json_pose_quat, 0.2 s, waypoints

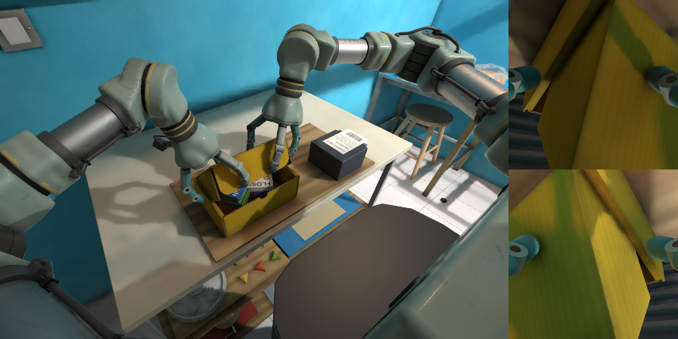R 471 -71 131, -7 33 -94, -90 -42 -8, 101, tips 0 -59 146, 50 29 146, -50 30 147. L 470 70 131, -7 -33 -94, 91 -40 7, 100, tips 0 59 146, 50 -29 147, -50 -29 147. Base. Camera 110 213 503, 62 -40 -67, -56 -83 -3
{"right": {"position": [0.471, -0.071, 0.131], "rotation": [0.122, -0.834, 0.524, 0.121], "gripper": 0.101, "thumb": [0.000, -0.059, 0.146], "index": [0.050, 0.029, 0.146], "middle": [-0.050, 0.030, 0.147]}, "left": {"position": [0.470, 0.070, 0.131], "rotation": [0.122, 0.829, 0.532, -0.120], "gripper": 0.100, "thumb": [0.000, 0.059, 0.146], "index": [0.050, -0.029, 0.147], "middle": [-0.050, -0.029, 0.147]}, "base": [0.000, 0.000, 0.000]}

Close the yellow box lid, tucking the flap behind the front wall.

{"right": {"position": [0.468, -0.072, 0.121], "rotation": [0.135, -0.835, 0.528, 0.083], "gripper": 0.097, "thumb": [0.000, -0.058, 0.146], "middle": [-0.047, 0.028, 0.147]}, "left": {"position": [0.467, 0.071, 0.121], "rotation": [0.137, 0.830, 0.535, -0.081], "gripper": 0.098, "thumb": [0.000, 0.058, 0.146], "middle": [-0.047, -0.028, 0.147]}}
